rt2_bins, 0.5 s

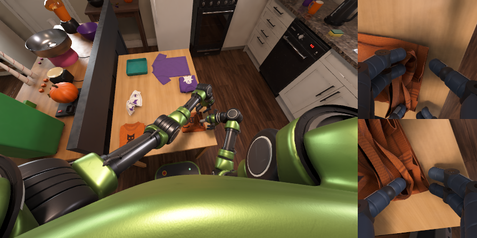R 389 -246 36, 7 21 -98, -38 -90 -22, 29, tips 0 -24 145, 12 22 147, -12 22 146. L 507 -244 37, -9 21 -97, 0 -98 -21, 30, tips 0 24 146, 12 -23 147, -12 -23 147. Base. Camera 94 -11 822, 43 -6 -90, -15 -99 0

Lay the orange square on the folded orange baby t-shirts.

0 126 107 130 125 129 128 186 128 127 128 128 129 128 128 129 128 129 105 130 125 129 128 187 128 128 128 128 127 128 128 127 128 128 128 128
